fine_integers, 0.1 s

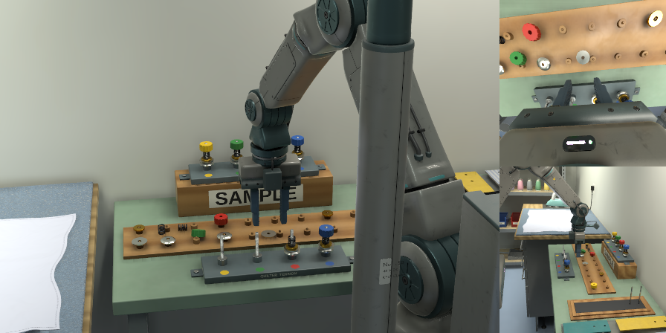R 531 123 69, 0 0 -100, -9 -100 0, 42. Base. Camera -845 465 791, 90 -20 -40, -22 -97 -2
53118,12345,6903,-31359,1424,-5,4194,0,0,0

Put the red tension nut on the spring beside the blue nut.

56849,15122,6791,-31349,1406,-58,4194,-13,0,-1
